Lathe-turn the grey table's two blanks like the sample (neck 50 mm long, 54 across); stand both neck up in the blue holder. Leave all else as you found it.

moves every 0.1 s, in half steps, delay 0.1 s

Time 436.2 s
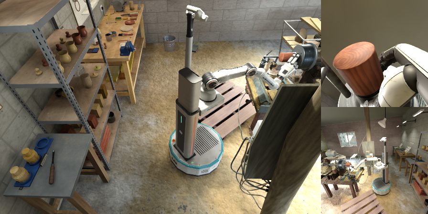C546 R798771649568469566498408460085t521513677i533620678m509619677r486561579l469559572e677760599

R497498499500500500500
hold
hold
hold
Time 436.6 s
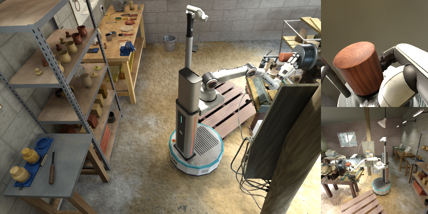C546 R798771649568470566497408461085t522514677i533620678m509619678r486561579l469559572e677760599

hold
Rt502518499i499492500m500494500
Rt500502500i500499500m500499500
Rt500499500i500501500m500501500
Rt500499500i500501500m500501500
Rt501499500i500502500m500502500
Rt501498500i500503500m500503500
Rt500492500i500508500m500508500r501499502l500499502
Rt500488500i500511500m500511500r501497509l500497507
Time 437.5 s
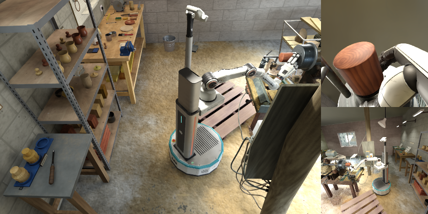C546 R798771649568469566498408460092t522510677i534624678m509623678r486561579l469559572e677761599

Rt500491500i500507500m500509500r500499507l500498505
Rt500496500r499499504l501498508
Rr499500503
Rl501499505
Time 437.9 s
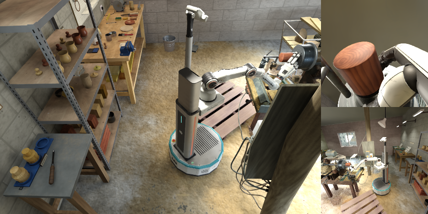C546 R798771649568469566498408460112t522499677i534633678m509633678r486559587l469557579e677761599

Rr500500503
Rr500500503l501500502
Rr500500503
Rr500500503
